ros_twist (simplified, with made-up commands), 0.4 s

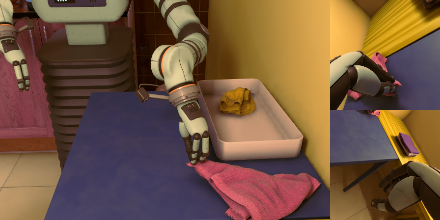R 435 -88 922, 1 0 -100, 86 50 1, 22, tips 13 22 105, 18 57 106, 4 57 105. L 671 330 853, 7 4 -100, -88 -46 -8, 0, tips 13 -31 105, 18 -43 106, 5 -40 103. Base. Camera 1234 259 1271, -88 2 -48, 2 100 -1

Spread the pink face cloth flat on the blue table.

right_twist: {linear: {x: 0.000, y: 0.000, z: 0.000}, angular: {x: 0.00, y: 0.00, z: 0.00}}
right_gripper: {position: 0.022}
right_thumb: {thumb_x: 0.000, thumb_y: 0.000, thumb_z: 0.000}
right_index: {index_x: 0.000, index_y: 0.000, index_z: 0.000}
right_middle: {middle_x: 0.000, middle_y: 0.000, middle_z: 0.000}
left_twist: {linear: {x: -0.104, y: -0.168, z: 0.037}, angular: {x: -0.02, y: 0.01, z: 0.08}}
left_gripper: {position: 0.000}
left_thumb: {thumb_x: 0.000, thumb_y: 0.000, thumb_z: 0.000}
left_index: {index_x: 0.000, index_y: 0.000, index_z: 0.000}
left_middle: {middle_x: 0.000, middle_y: 0.000, middle_z: 0.000}
cmd_vel: {linear: {x: 0.000, y: 0.000}, angular: {z: 0.000}}
